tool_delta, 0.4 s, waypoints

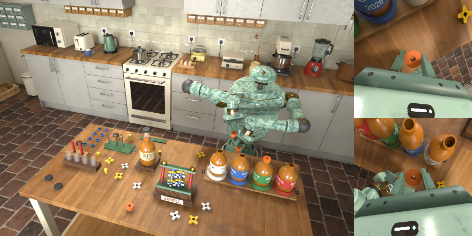R 361 856 1161, 11 92 -37, -95 -1 -32, 40. L 426 1019 1207, -33 92 -20, -57 -2 82, 41. Base. Camera 1106, 1 54 84, 100 -2 0

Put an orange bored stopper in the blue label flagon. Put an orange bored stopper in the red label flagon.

R499501500500500500460 L501501500500500500490 B500513504
